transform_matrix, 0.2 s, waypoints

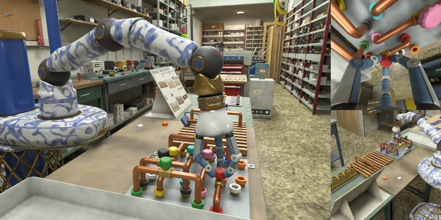R 705 -208 65, 17 -7 -98, 86 50 11, 21, tips 0 -19 146, 16 9 146, -17 10 146. Base. Camera 738 -719 338, -30 92 -24, 95 31 -1
matrix: -0.489 0.856 0.170 0.705 0.861 0.505 -0.065 -0.208 -0.142 0.114 -0.983 0.065; gripper: 0.021; thumb: 0.000 -0.019 0.146; index: 0.016 0.009 0.146; middle: -0.017 0.010 0.146
base: 0.000 0.000 0.000

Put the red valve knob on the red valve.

gripper: 0.008; thumb: 0.000 -0.018 0.146; index: 0.014 0.008 0.146; middle: -0.015 0.009 0.145
